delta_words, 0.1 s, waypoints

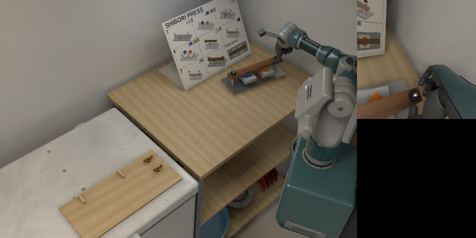R 441 1107 1499, -2 100 0, 29 0 96, 26, tips 16 18 106, 16 75 108, 6 43 73, -10 40 64, -21 39 58. Base. Camera 1179, 0 70 71, 100 0 0

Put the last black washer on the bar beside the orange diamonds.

R up 18 near 1 tipaway 0 close 8t501505499i501497499m500500499r500500500l500500500 B500500500
